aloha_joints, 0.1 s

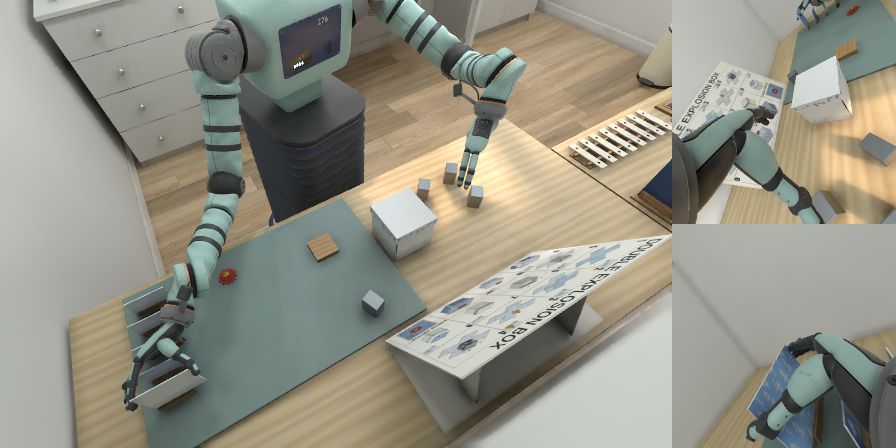R joints 24 22 45 75 -15 -24 114, 534 -680 105, 96 -21 -19, -21 -98 2, 81, tips 12 -19 99, 18 92 103, 4 93 103. L joints 59 30 -25 87 93 -100 15, 564 78 159, -1 1 -100, -49 87 1, 81, tips 13 31 89, 18 -110 89, 3 -111 91. Torso joints 240. Base. Camera 850 -495 740, -49 34 -80, 63 77 -7
[1.027, 0.517, -0.435, 1.525, 1.631, -1.748, 0.258, 1.00, 0.013, 0.031, 0.089, 0.018, -0.110, 0.089, 0.003, -0.111, 0.091, 0.419, 0.375, 0.783, 1.304, -0.265, -0.419, 1.981, 1.00, 0.012, -0.019, 0.099, 0.018, 0.092, 0.103, 0.004, 0.093, 0.103, 0.240, 0.000, 0.000, 0.000]

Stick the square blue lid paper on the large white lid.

[1.027, 0.517, -0.435, 1.525, 1.631, -1.748, 0.258, 1.00, 0.013, 0.032, 0.089, 0.018, -0.110, 0.089, 0.003, -0.111, 0.091, 0.417, 0.381, 0.776, 1.325, -0.241, -0.447, 1.977, 1.00, 0.012, -0.017, 0.099, 0.018, 0.087, 0.105, 0.004, 0.093, 0.103, 0.240, 0.000, 0.000, 0.000]
